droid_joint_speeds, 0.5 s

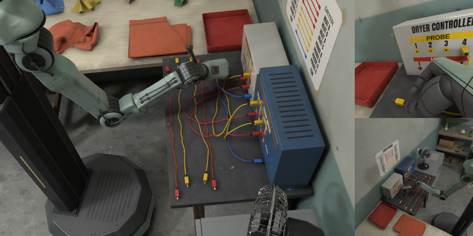R joints -22 17 101 28 -71 30, 600 376 56, -16 69 -70, 98 20 -2, 8, tips 20 37 148, 21 76 150, 8 52 89, -13 48 80. Torso joints 592. Base. Camera 713 -761 1222, -16 58 -80, 98 17 -7

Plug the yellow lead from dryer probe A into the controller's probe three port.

[0.00, -0.04, -0.07, 0.02, 0.13, 0.01, 0.93, 0.000, 0.000, 0.000, 0.000, 0.000, 0.000, 0.000, 0.000, 0.000, 0.000, 0.000, 0.000, 0.000, 0.000, 0.000, 0.000]
